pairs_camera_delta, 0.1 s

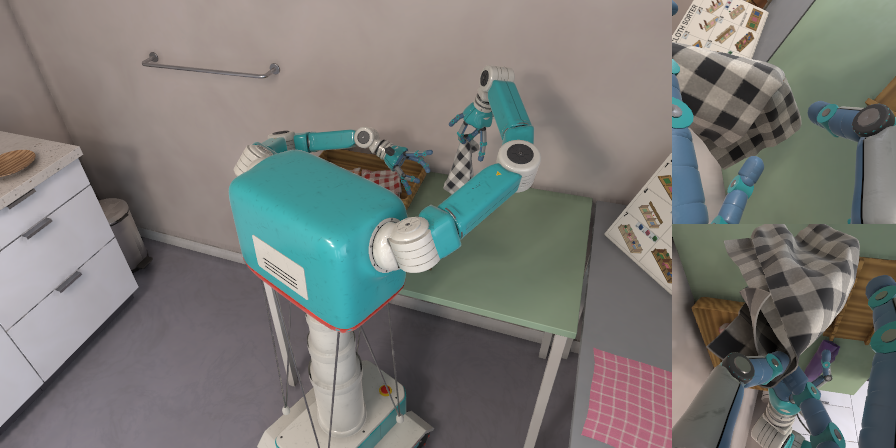R 380 -245 1498, -18 62 76, -88 24 -41, 0, tips 0 -4 122, 76 0 122, 0 6 121, -75 0 122. L 266 -153 1593, 78 58 -23, -58 55 -60, 50, tips 0 32 123, 92 0 112, 0 -32 123, -93 0 111. Base. Camera 1095, -9 -78 -62

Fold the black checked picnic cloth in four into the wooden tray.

R: position x=+0 y=+0 z=+0 thumb thumb_x=+0 thumb_y=+16 thumb_z=-11 index index_x=-1 index_y=+0 index_z=+0 middle middle_x=+0 middle_y=-20 middle_z=-14 ring ring_x=+0 ring_y=+0 ring_z=+0 | L: position x=+0 y=+0 z=+0 grip=+1 thumb thumb_x=+0 thumb_y=+0 thumb_z=+0 index index_x=+4 index_y=+0 index_z=-4 middle middle_x=+0 middle_y=+0 middle_z=+0 ring ring_x=-3 ring_y=+0 ring_z=-3
